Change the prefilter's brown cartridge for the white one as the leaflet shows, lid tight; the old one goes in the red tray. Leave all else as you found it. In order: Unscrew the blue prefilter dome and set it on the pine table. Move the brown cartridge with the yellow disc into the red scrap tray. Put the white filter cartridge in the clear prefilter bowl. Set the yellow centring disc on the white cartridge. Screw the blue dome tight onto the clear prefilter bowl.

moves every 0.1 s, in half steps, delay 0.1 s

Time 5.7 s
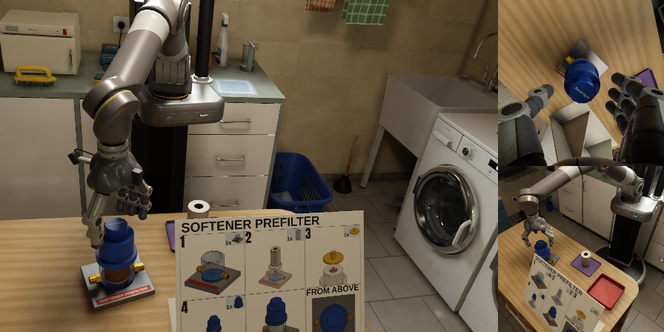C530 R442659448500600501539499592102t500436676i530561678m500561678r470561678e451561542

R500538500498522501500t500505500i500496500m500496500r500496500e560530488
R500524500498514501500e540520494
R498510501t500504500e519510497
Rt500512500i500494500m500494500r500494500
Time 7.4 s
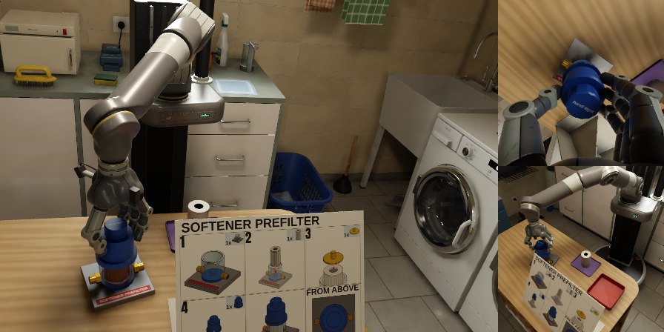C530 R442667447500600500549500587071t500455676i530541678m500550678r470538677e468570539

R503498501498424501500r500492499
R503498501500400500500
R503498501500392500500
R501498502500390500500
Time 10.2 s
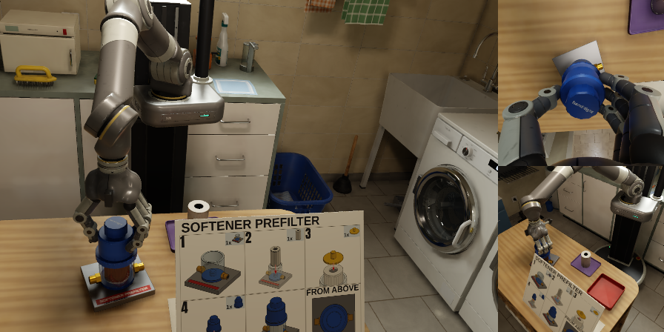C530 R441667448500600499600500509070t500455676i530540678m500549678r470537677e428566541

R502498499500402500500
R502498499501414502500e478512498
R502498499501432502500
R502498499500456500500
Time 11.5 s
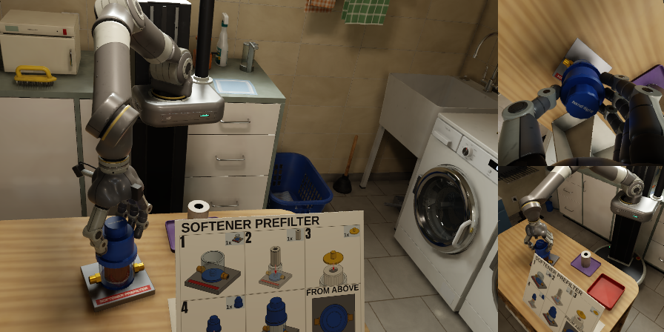C530 R442666448500600500544500590074t500453676i530541678m500550678r470538678e423568541

R498500501500528500500t500490500i500512500m500509500r500517500
R500500500500548500500t500489499i500511500m500506499r500515500
R501500502500572500500t500493500m500502500r500511500
R499500503500590500500t500498500m500497500
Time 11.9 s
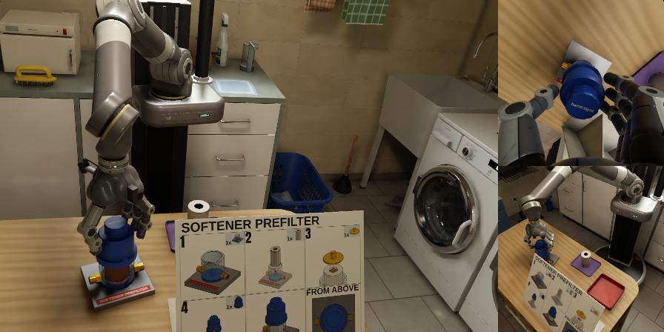C530 R441666448500600500558500581086t500447676i530549678m500556679r470548678e424567541

R499500503500596500500e510494501
R498500501500598500500
R498500501500598500500
R501498502500598500500
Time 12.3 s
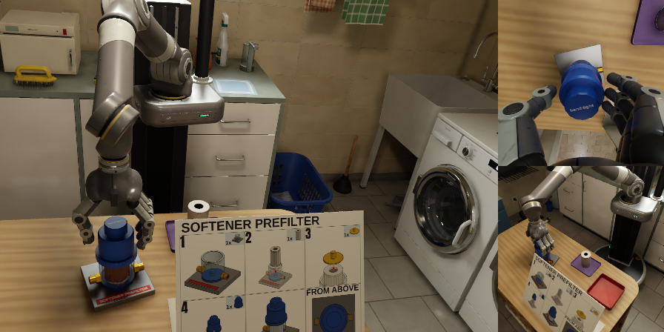C530 R441666448500600500599500515089t500443676i530554678m500555678r470554678e427566541

R502500504500598500500
R502500504500598500500
R501498502500598500500
R501498502499598498500
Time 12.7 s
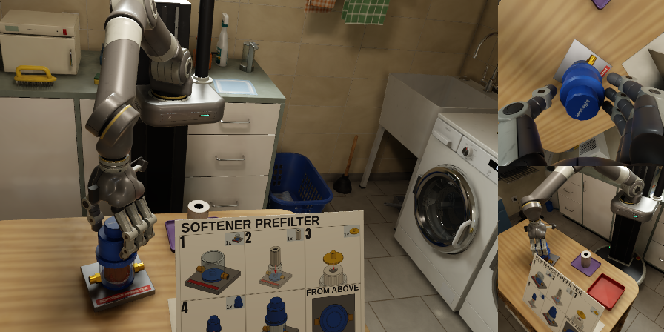C530 R441666449500600500587500450089t500443676i530554678m500555678r470554678e432564541

R501500502499602498500
R501500502500602500500
R503500501500602500500
R503500501500602500500
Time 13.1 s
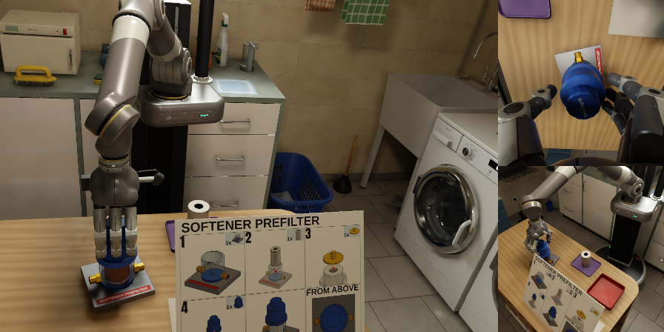C530 R441666449500600500516500401089t500443676i530554678m500555678r470554678e437562542

R502500499500602500500e520500498
R502500499500602500500
R502500499500602500500
R502498499500602500500
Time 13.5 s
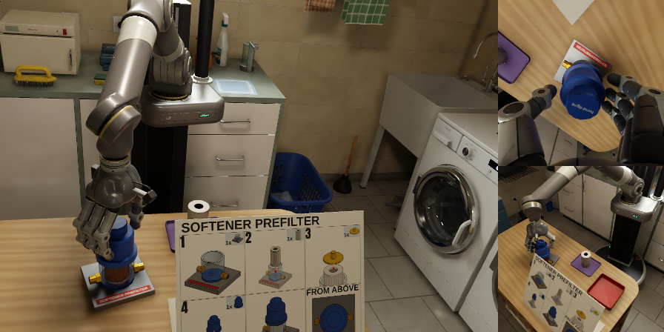C530 R442666449500600500448500414089t500443676i530554678m500555678r470554678e443562541

R502498499500602500500
R501500497500602500500
R501500497500602500500
R502500499500604500500
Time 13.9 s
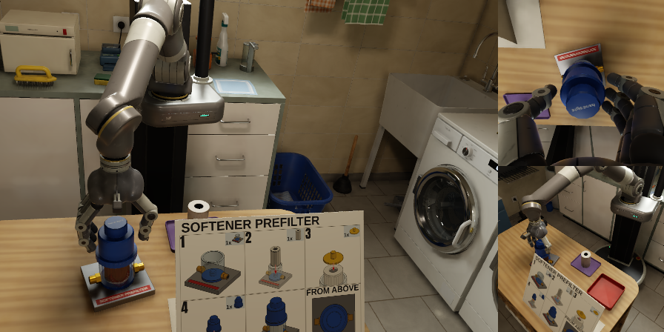C530 R442666449500600500401500488089t500443676i530554678m500555678r470554678e449563541

R500500500500606500500
R499502498501606502500e523508497
R498502496501606502500
R497500499500608500500
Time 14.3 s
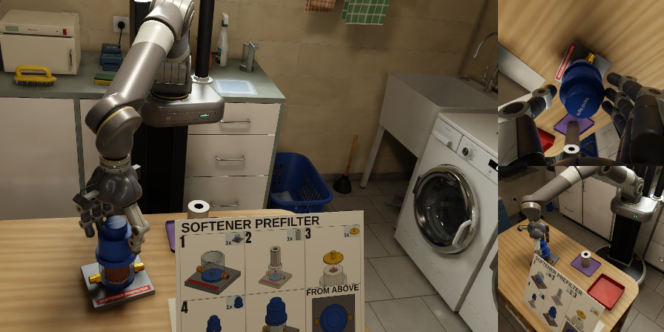C530 R442666448500600500418500557089t500443676i530554678m500555678r470554678e455564540

R500498500500608500500
R497500499501608502500
R497502499501608502500
R498500501498592501500
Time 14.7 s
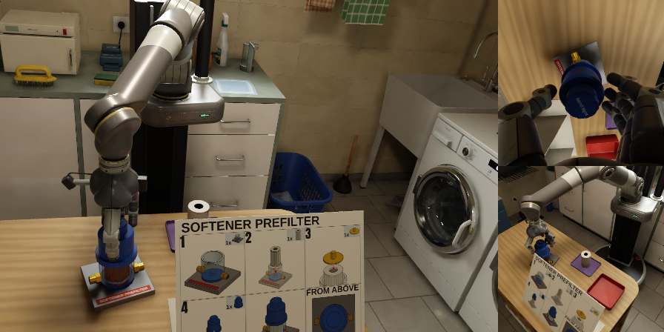C530 R442666448500600501499499600089t500443676i530554678m500555678r470554678e462567540

R498500501498568501500e531514499
R498498501500540500500
R500500500500516500500
hold
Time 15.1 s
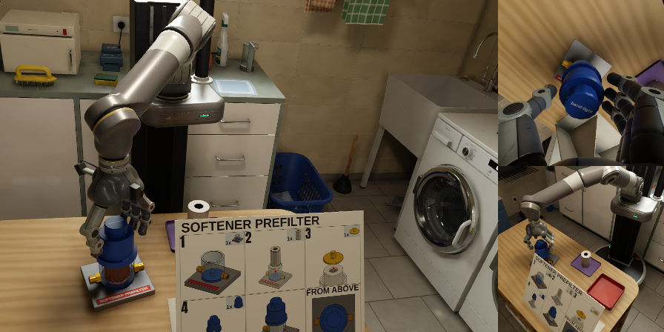C530 R442666448500600500551500586089t500443676i530554678m500555678r470554678e468570539

hold
Rt500501500i500499500r500499500
Rt500509500i500490500m500491500r500490500e510508497
R500500500t500512500i500488500m500488500r500488500
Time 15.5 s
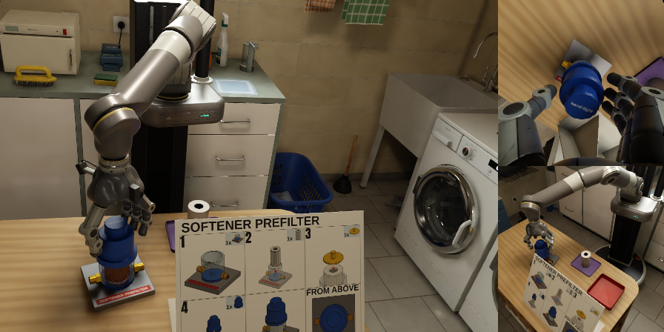C530 R441666448500600500552500585088t500443676i530554678m500555678r470554678e468569539

R504500500500498500500t500512500i500488500m500488500r500488500e510506497
Rt500512500i500490500m500501500r500489500e510506497
R499500498500496500500t500499500i500495500r500495500
R500500500500488500500i500495500r500495500
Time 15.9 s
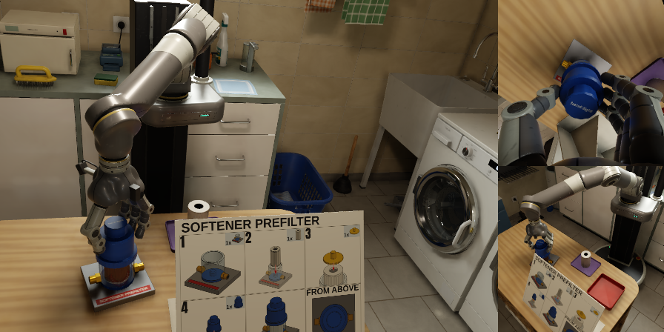C530 R442666448500600500552500586074t500452676i530541678m500549679r470541678e471571539

R501500502500470500500t500508499m500492499r500498500
R500500500500450500500t500519497i500493499m500489499r500493499
R502500499500424500500t500527494i500490498m500486498r500491498
R503498501500402500500t500525495i500489498r500490498
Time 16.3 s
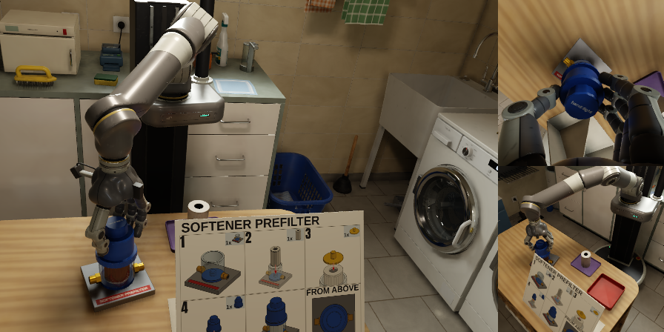C530 R442666448500600500531500595072t500453676i530539678m500548678r470538678e469570539

R503498501500394500500t500525494i500487497m500485498r500488497
R504498503500392500500
R502498504500392500500r500489498
R502498504500392500500
